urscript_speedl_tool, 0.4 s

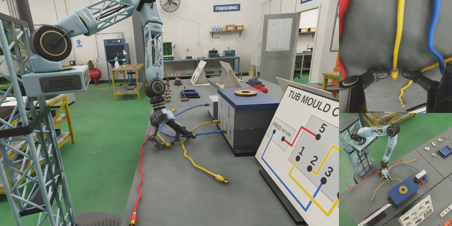R -29 449 923, 18 94 -30, 92 -6 38, 27, tips 0 -26 158, 30 125 156, 0 24 160, -30 125 157. Camera 457, -2 30 95, 100 5 0

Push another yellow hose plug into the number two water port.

speedl(in_tool([0.004, -0.002, 0.009, 0.01, 0.01, 0.00]), a=5)
rq_move(209)
set_thumb([0.000, 0.000, 0.000])
set_index([0.000, -0.003, 0.000])
set_middle([0.000, 0.000, 0.000])
set_ring([0.000, 0.000, 0.000])
